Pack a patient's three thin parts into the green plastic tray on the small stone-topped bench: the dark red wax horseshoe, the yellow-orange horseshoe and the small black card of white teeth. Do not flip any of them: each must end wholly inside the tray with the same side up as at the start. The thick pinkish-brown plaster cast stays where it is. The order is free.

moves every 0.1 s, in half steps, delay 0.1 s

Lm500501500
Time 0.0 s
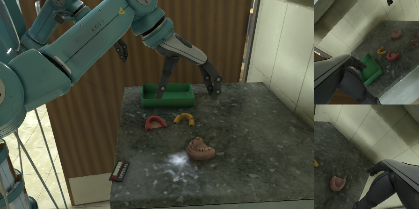C528 R517561378500600500600500505096t515488623i521606624m504606625e446536324 L459567455500600500400500495096t515512623i521394624m504394625e381562475

L503506486t500494501i500506501m500506500
L509514463500504500500t500489501i500511501m500512500
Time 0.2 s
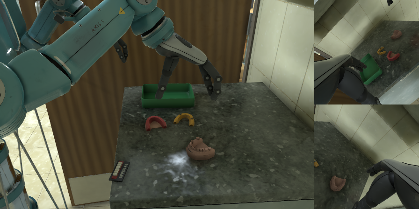C528 R517561378500600500600500505096t515488623i521606624m504606625e446536324 L459567454500600500400500495096t515511623i521396625m504396625e381562475

L514524435500506500500t500488501i500512501m500512500
L519530416500508500500t500487500i500512500m500512500
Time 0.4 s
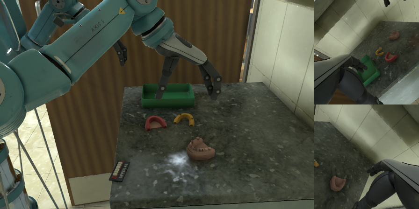C528 R517561378500600500600500505096t515488623i521606624m504606625e446536324 L460569448500600500400500497082t515502624i521405626m504404625e382563471

L521534404500508500500t500488500i500511500m500512500e528504476
L520534399500508500500t500488500i500511500m500512500e540498495
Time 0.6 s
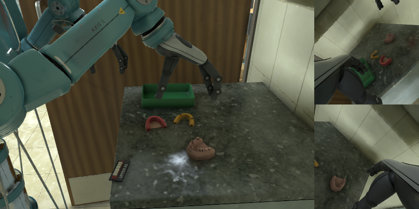C528 R517560378500600500600500505096t515488623i521606624m504606625e446536324 L463573438500600500400500500068t515495624i521412626m504411625e385563468

L520536401500508500500t500498500i500501500m500503500e544498494
L522536402498508499500t500489500i500506500m500502500e551496492
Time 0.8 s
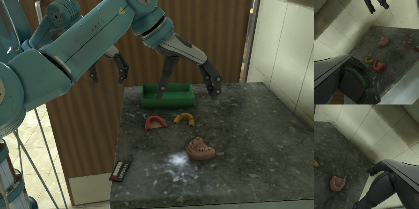C528 R517560378500600500600500505096t515488623i521606624m504606625e446535324 L465577427500600501400500503057t515489624i521417626m504417625e390563467

L520536401498510499500t500499500i500503500m500503500e561492494
L522536402498510499500t500497500i500504500m500505500e565488489
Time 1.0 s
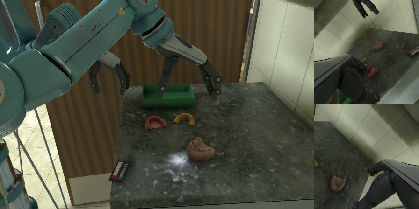C528 R517561378500600500600500505096t515488623i521606624m504606625e446536324 L467580417500600501400500506052t515485625i521419626m504417625e396562466

L521538404498508499500m500502500e552492467
L522536402498508499500t501485498i500510499m500504499e536496445
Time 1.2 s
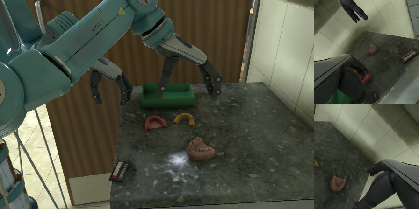C528 R517561378500600500600500505096t515488623i521606624m504606625e446536324 L469584407500600501400500509051t515486625i521420626m504420625e402561463

L520536399498508499500t500498500i500502500m500502500e527496433
L520536399498508499500t500492499i500506499m500505499
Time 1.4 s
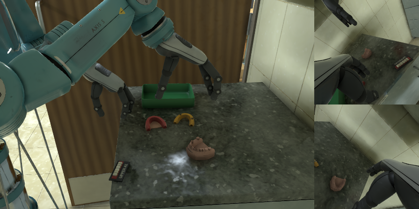C528 R517561378500600500600500505096t515488623i521606624m504606625e446536324 L471588396500600501401500512040t516478624i521426625m504422625e405561456

L520536401498510499500t499506500i500497500m500500501e538484439
L519534403498510499500m500499500e557472452
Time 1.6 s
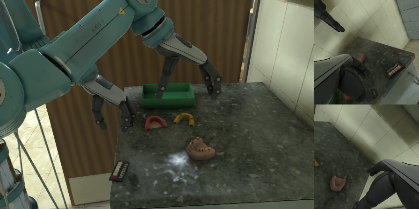C528 R517561378500600500600500505096t515488623i521606624m504606625e446536324 L473592386500600501401500515039t515479624i521426625m504424625e409559449

L518530417498508499500e561468464
L515522438e548470470
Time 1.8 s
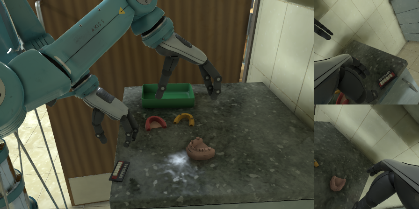C528 R517560378500600500600500505096t515488623i521606624m504606625e446536324 L475595377501600501402500518046t515483624i521423625m504422625e415556445

L509514463497502501500i500499500e529482483
hold
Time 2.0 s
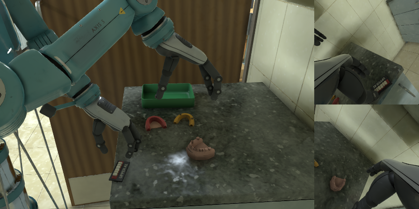C528 R517561378500600500600500505096t515488623i521606624m504606625e446536324 L476597372500600501402500519047t515484624i521423625m504422625e419553442

hold
hold
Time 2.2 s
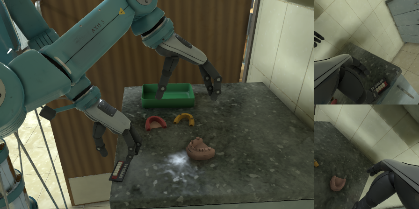C528 R517561378500600500600500505096t515488623i521606624m504606625e446536324 L476597372500600500402500519047t515484624i521422625m504422625e419553442

hold
L500518500e507496505
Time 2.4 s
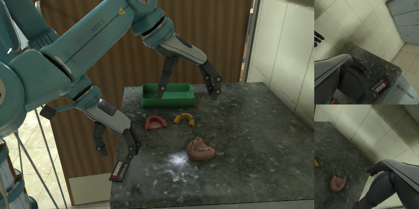C528 R517560378500600500600500505096t515488623i521606624m504606625e446536324 L476597372500600500402500519047t515484624i521422625m504422625e419553443

L500536500e514492509
L501548503e514492507
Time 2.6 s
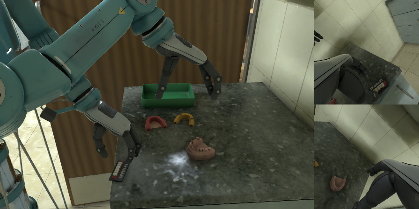C528 R517560378500600500600500505096t515488623i521606624m504606625e446536324 L476601372500600500402500519047t515484624i521422625m504422625e421553443

L500550500e513492505
L500542500e512492502
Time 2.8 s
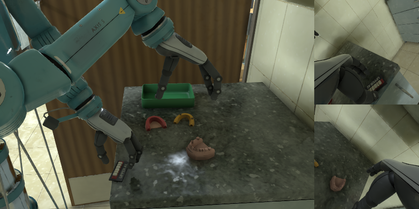C528 R517561378500600500600500505096t515488623i521606624m504606625e446536324 L476606372500600500402500519047t515484624i521422625m504422625e422552444

L500528500e508494501
L500514500
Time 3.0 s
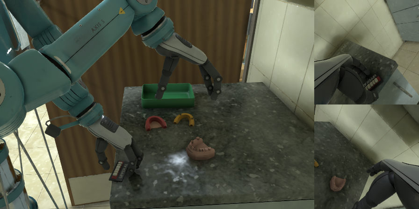C528 R517560378500600500600500505096t515488623i521606624m504606625e446536324 L477609372500600500402500519047t515484624i521423625m504422625e423551444

hold
hold
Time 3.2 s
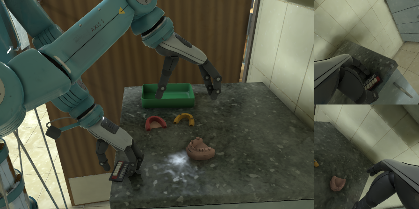C528 R517560378500600500600500505096t515488623i521606624m504606625e446536324 L477609372501600499402501519046t515484624i521423625m504422625e423551444

Lt500498501i500502501m500502501
Lt500495501i500504501m500504501
Li500504500m500504500
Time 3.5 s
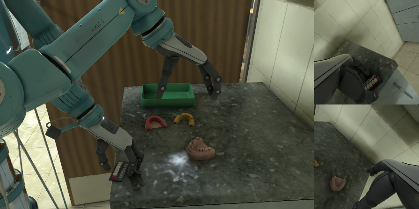C528 R517561378500600500600500505096t515488623i521606624m504606625e446536324 L477609372501600499402501519044t515483625i521424626m504423625e423551444

Lt500495500i500506500m500505500
Lt500495500i500507500m500505500
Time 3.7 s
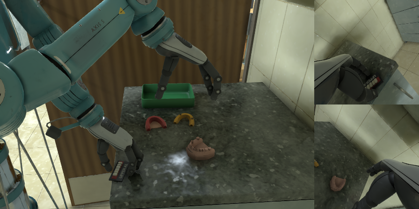C528 R517561378500600500600500505096t515488623i521606624m504606625e446536324 L477609372501600499402501519039t515479625i521425626m504426625e423551444

Lt500495500i500506500m500505500
Lt500495500i500508500m500505500
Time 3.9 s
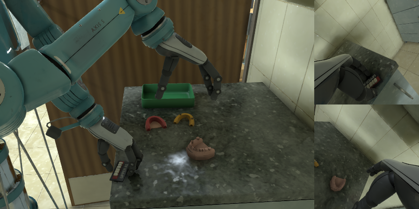C528 R517561378500600500600500505096t515488623i521606624m504606625e446536324 L477609372501600499402501519034t515477625i521426626m504429626e423551444

Lt500498500i500509499m500502500
Lt500500499m500500499
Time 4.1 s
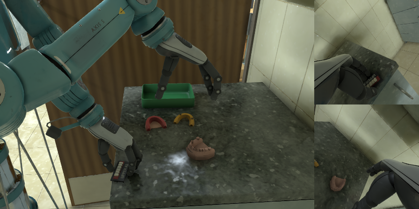C528 R517561378500600500600500505096t515488623i521606624m504606625e446536324 L477609372501600499402501519032t515476625i521428626m504430626e423551444

Li500510499m500500499
Lt500494499i500506499m500503500
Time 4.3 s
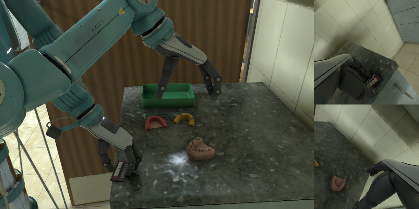C528 R517561378500600500600500505096t515488623i521606624m504606625e446536324 L477609372501600499402501519032t515477624i521430626m504430625e423551444

Lt501486497i500510497m500505499
Lt502479495i500513496m500507498
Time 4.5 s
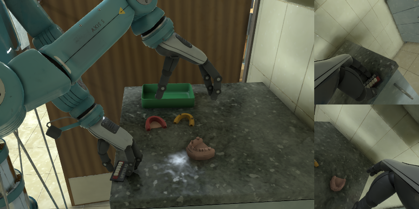C528 R517561378500600500600500505096t515488623i521606624m504606625e446536324 L477609372501600499402501519030t515475624i521430626m504430626e423551444

Lt502480495i500515496m500507498
Lm500507498
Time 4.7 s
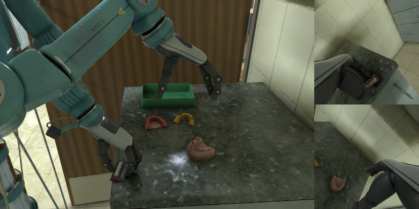C528 R517561378500600500600500505096t515488623i521606624m504606625e446536324 L477609372501600499402501519029t515474624i521431626m504431625e423551444

hold
hold
L496480501e520488509
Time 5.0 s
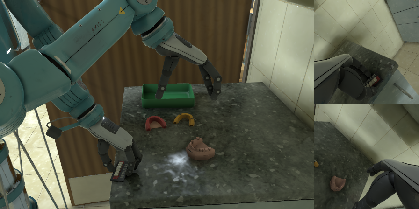C528 R517561378500600500600500505096t515488623i521606624m504606625e446536324 L477609372501600499402501519029t515474624i521431626m504431625e423551444

L497452503e541474523
L505422517502504501500e550466539
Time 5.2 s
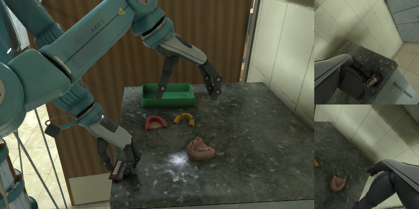C528 R517561378500600500600500505096t515488623i521606624m504606625e446536324 L477605372501600500402501519028t515475624i521431626m504431625e427549446

L507414534502508501500e541472552
L514436564500512500500e525480579
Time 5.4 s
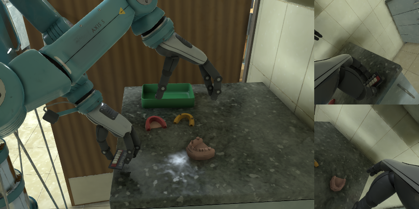C528 R517561378500600500600500505096t515488623i521606624m504606625e446536324 L477596375501600500402501521028t515475624i521431626m504431625e431546451

L519470591499518502500
L522492607501520503500
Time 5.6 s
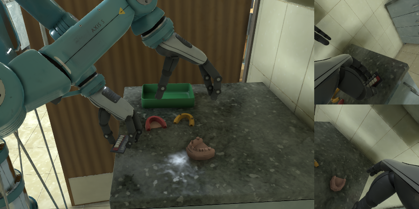C528 R517560378500600500600500505096t515488623i521606624m504606625e446536324 L479592384501600500404501527028t515475624i521431626m504431625e433544462

L523500610502520501500
L524502608500522500500
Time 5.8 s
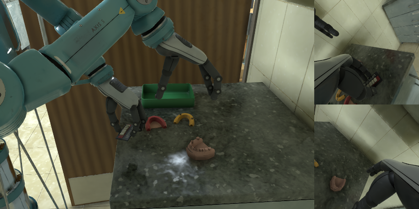C528 R517560378500600500600500505096t515488623i521606624m504606625e446536324 L481592396500600500406500534028t515475624i521431626m504431625e432542473

L524504608500522500500
L523504610499520502500
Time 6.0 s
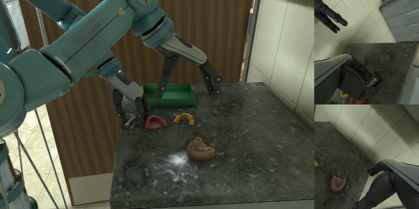C528 R517560378500600500600500505096t515488623i521606624m504606625e446536324 L484592407501600500409500542028t515475624i521431626m504431625e430539483

L523506610499520502500
L524504608500520500500
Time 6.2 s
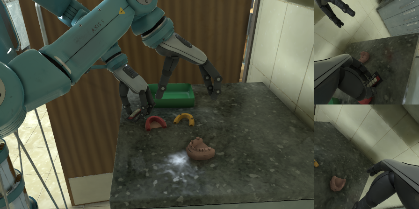C528 R517561378500600500600500505096t515488623i521606624m504606625e446536324 L486593418500600500412500548028t515475624i521431626m504431625e428535493

L524504608500520500500
L524506608500522500500
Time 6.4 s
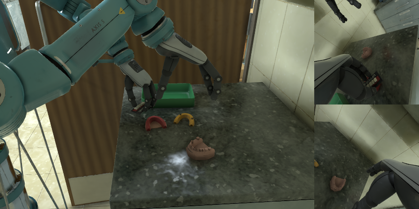C528 R517561378500600500600500505096t515488623i521606624m504606625e446536324 L489593429500600500416500555028t515475624i521431626m504431625e426531500

L523506610500522500500
L523504610500520500500
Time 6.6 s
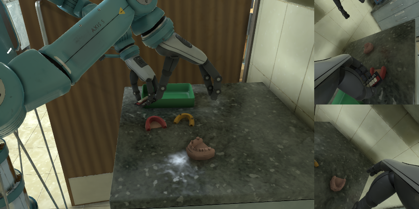C528 R517561378500600500600500505096t515488623i521606624m504606625e446536324 L491594441500600500421500561028t515475624i521431626m504431625e424526506

L522504607499520502500
L523504605500520500500
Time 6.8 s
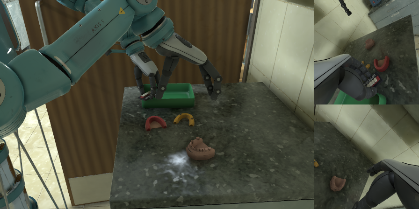C528 R517560378500600500600500505096t515488623i521606624m504606625e446536324 L493594452500600500425500567028t515475624i521431626m504431625e423521510

L521504603500520500500
L517502584500518500500
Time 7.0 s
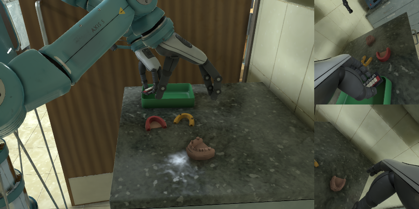C528 R517561378500600500600500505096t515488623i521606624m504606625e446536324 L496595463500600500430500572028t515475624i521431626m504431625e421519512

L512502557500512500500
L507502530502506501500
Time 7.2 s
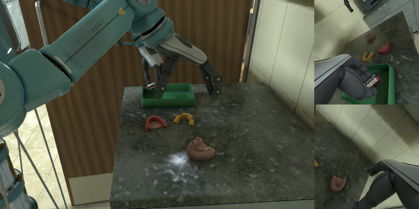C528 R517561378500600500600500505096t515488623i521606624m504606625e446536324 L497595470500600499434501575028t515475624i521431626m504431625e421519512

hold
hold
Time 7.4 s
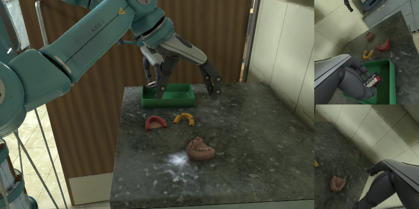C528 R517561378500600500600500505096t515488623i521606624m504606625e446536324 L497595471500600500434500575028t515475624i521431626m504431625e421519512

hold
L501518498i499513496m501508497
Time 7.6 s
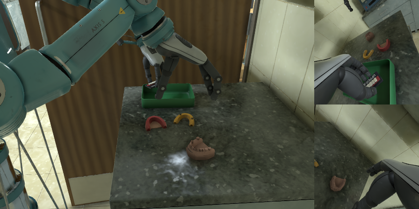C528 R517561378500600500600500505096t515488623i521606624m504606625e446536324 L497595471500600500434500575028t515475624i521431626m504431625e421519512

L501538498
L501552498
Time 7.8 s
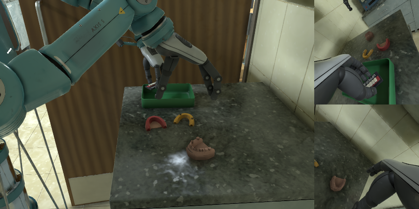C528 R517560378500600500600500505096t515488623i521606624m504606625e446536324 L498599471500600500434500575028t515475625i521431625m505431625e422521510

L500552500
L498542499500502500500
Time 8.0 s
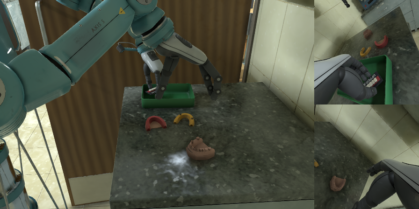C528 R517561378500600500600500505096t515488623i521606624m504606625e446536324 L498604471500600500434500576028t515475625i521431625m505431625e422525508

L500526500
L500512500
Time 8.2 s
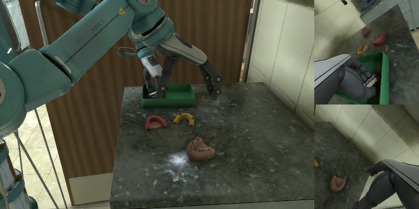C528 R517561378500600500600500505096t515488623i521606624m504606625e446536324 L497607471500600500435500576028t515475625i521431625m505431625e423526506

hold
hold
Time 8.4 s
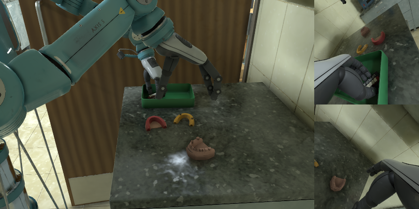C528 R517560378500600500600500505096t515488623i521606624m504606625e446536324 L498608471500600500435500576028t515475625i521431625m505431625e423527506

L500502500t501485496i499509498m500505498
Lt500495499i500503499m500502499
Lt500501500i500499500m500499500
L500500500t500501500i500499500m500499500
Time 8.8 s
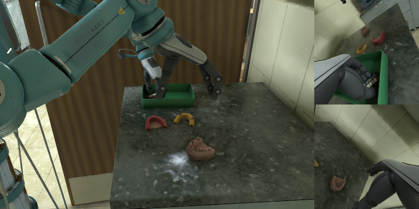C528 R517560378500600500600500505096t515488623i521606624m504606625e446536324 L498608471500600500435500576030t515476625i521431625m505431625e423527506

Lt500502500i500498500m500498500
Lt500502500i500498500m500498500
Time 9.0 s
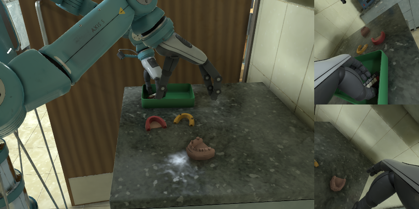C528 R517561378500600500600500505096t515488623i521606624m504606625e446536324 L498608471500600500435500576032t515477625i521430625m505430625e423527506

Lt500505500i500495500m500495500
Li500495500m500496500
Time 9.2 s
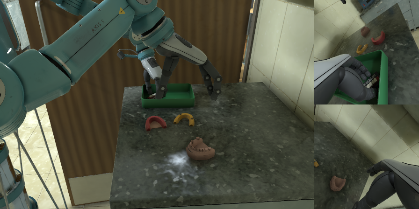C528 R517561378500600500600500505096t515488623i521606624m504606625e446536324 L498608471500600500435500576035t515478625i521428625m505428625e423527506

Lt500503500i500497500
L500484500
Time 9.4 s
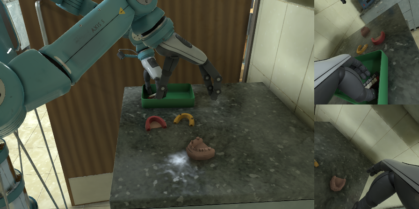C528 R517561378500600500600500505096t515488623i521606624m504606625e446536324 L498608471500600500435500576041t515481625i521425625m505425625e423527506

L500460500m499500500e499472521
L500438487500504500500e502460526
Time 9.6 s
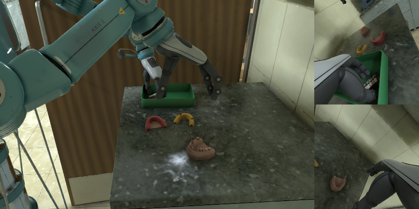C528 R517561378500600500600500505096t515488623i521606624m504606625e446536324 L498606471500600500435500576042t515482625i521425625m505425625e423524508

L500426464500510500500
L499440436500518500500t500499500
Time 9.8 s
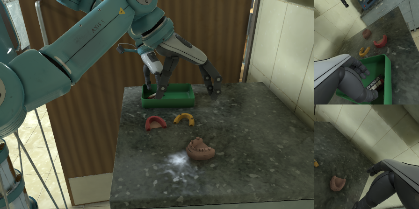C528 R517561378500600500600500505096t515488623i521606624m504606625e446536324 L498599469500600500436500577042t515482625i521425625m504425625e423520510

L499472411500524500500
L501502394499530502500
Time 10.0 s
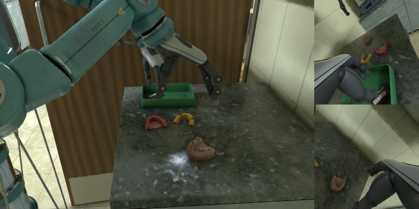C528 R517560378500600500600500505096t515488623i521606624m504606625e446536324 L497593462501600501442500582042t515482625i521425625m504425625e426520508

L500512390499532502500
L500514392500532500500e544518439
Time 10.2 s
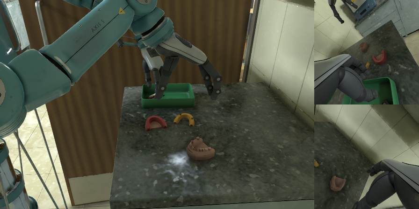C528 R517561378500600500600500505096t515488623i521606624m504606625e446536324 L498594450500600500452500588041t515481625i521425625m504425625e430522502

L499514394500530500500e544514435
L499512404500526500500e537514437
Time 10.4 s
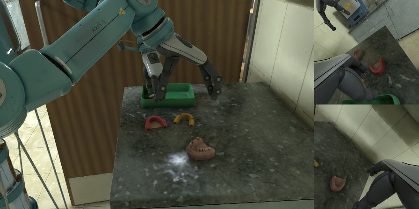C528 R517560378500600500600500505096t515488623i521606624m504606625e446536324 L497595439500600500462500592041t515481625i521425625m504425625e435524496

L500510426500520500500e527512448
L501506456498512499500e516508467
